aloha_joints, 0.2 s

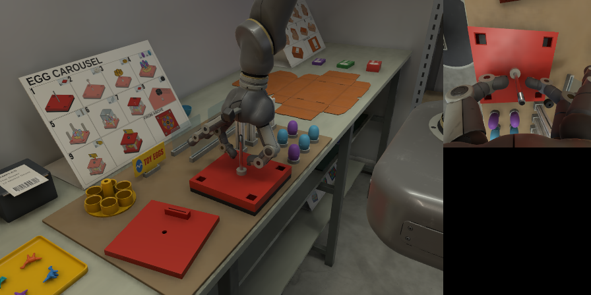R joints 34 36 17 123 -10 21 -23, 501 -103 875, 10 13 -99, 99 1 10, 29, tips 0 -27 158, 30 124 157, 0 25 160, -30 124 157. Torso joints 820. Base. Camera 87 510 1314, 53 -70 -48, -81 -59 -4
[0.595, 0.637, 0.304, 2.154, -0.168, 0.374, -0.396, 0.19, 0.000, -0.027, 0.158, 0.030, 0.124, 0.157, 0.000, 0.025, 0.160, -0.030, 0.124, 0.157, 0.820, 0.000, 0.000, 0.000]

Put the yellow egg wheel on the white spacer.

[0.599, 0.627, 0.309, 2.155, -0.168, 0.389, -0.401, 0.19, 0.000, -0.026, 0.158, 0.030, 0.124, 0.157, 0.000, 0.025, 0.160, -0.030, 0.124, 0.157, 0.820, 0.000, 0.000, 0.000]
